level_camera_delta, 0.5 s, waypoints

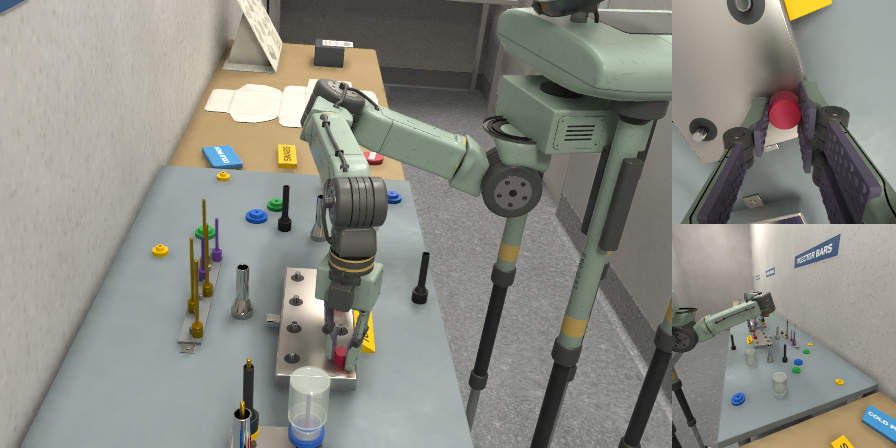R 59 666 847, 0 100 -1, 95 0 -32, 22. Base. Camera 715, 3 47 88, 100 -7 0

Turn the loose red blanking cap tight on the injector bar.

R500500503501627498479
